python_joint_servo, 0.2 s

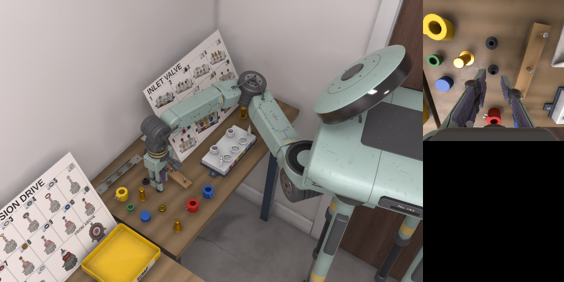R joints 51 100 -82 112 -78 94 -104, 674 50 817, 0 0 -100, -24 -97 0, 28. Torso joints 549. Base. Camera 175 967 2178, 22 -63 -75, -94 -35 2
arm.servo_j([0.884, 1.738, -1.432, 1.954, -1.362, 1.637, -1.810])
arm.gripper.move(0.028)
torso.move(0.549)
base.move(0.000, 0.000, 0.000)

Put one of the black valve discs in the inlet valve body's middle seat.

arm.servo_j([0.881, 1.729, -1.443, 1.938, -1.377, 1.627, -1.816])
